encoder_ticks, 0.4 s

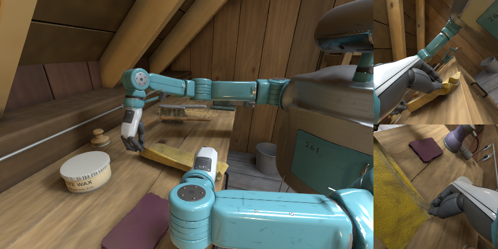R joints 103 39 -67 57 85 -88 -25, 656 -323 909, -22 -20 -95, 71 64 -30, 0, tips 16 38 125, 21 51 126, 5 48 125. L joints 94 -8 -73 27 146 -93 -93, 519 -117 908, -38 -52 -76, 47 60 -65, 0, tips 15 -42 124, 22 -52 125, 4 -50 126. Torso joints 162. Camera 737 193 1205, -41 -82 -39, -89 45 -1
3216,2490,1282,2698,3014,1045,1760,0,16,38,125,21,51,126,5,48,125,3122,1956,1215,2354,3708,996,985,0,15,-42,124,22,-52,125,4,-50,126,162

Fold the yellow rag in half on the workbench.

3178,2505,1292,2724,3014,1090,1763,0,17,61,116,19,36,120,5,42,122,3169,2013,1126,2519,3629,1103,1025,0,17,-62,116,20,-41,120,5,-43,122,162
